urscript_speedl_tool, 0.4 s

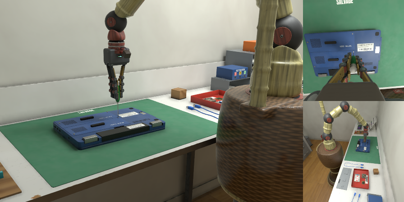R -129 313 1223, 1 100 0, 81 -1 59, 13. Base. Camera 448, 1 27 96, 100 -2 0

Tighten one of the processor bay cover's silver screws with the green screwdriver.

speedl(in_tool([0.001, 0.003, -0.001, 0.01, 0.00, 2.16]), a=5)
rq_move(253)
set_base([0.000, 0.000, 0.000])
